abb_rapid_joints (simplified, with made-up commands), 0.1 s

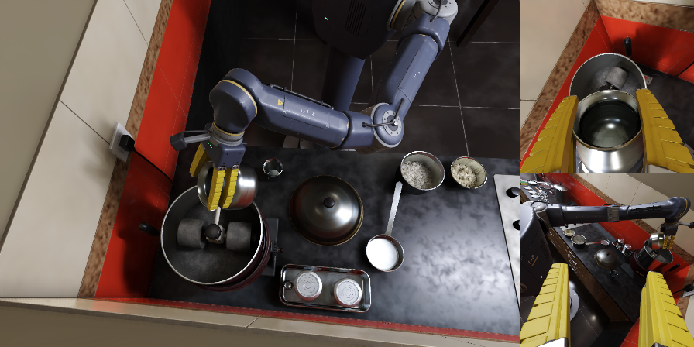R joints 12 115 30 127 -29 60 -61, 320 -211 649, 24 84 -49, 97 -18 17, 110. L joints 95 15 -58 67 92 -118 -123, 829 124 494, 60 1 -80, -31 -92 -25, 86. Camera 892 401 1157, -24 -29 -93, -66 75 -7
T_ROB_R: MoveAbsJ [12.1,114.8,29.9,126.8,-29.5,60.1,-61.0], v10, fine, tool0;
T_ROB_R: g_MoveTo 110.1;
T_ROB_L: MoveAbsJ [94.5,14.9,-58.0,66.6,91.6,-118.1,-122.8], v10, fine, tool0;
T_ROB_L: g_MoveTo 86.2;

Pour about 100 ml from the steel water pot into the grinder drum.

T_ROB_R: MoveAbsJ [12.2,114.7,29.9,126.8,-29.5,60.1,-61.0], v10, fine, tool0;
T_ROB_L: MoveAbsJ [95.0,14.8,-58.1,65.7,92.4,-118.9,-122.9], v40, fine, tool0;
T_ROB_L: g_MoveTo 76.9;
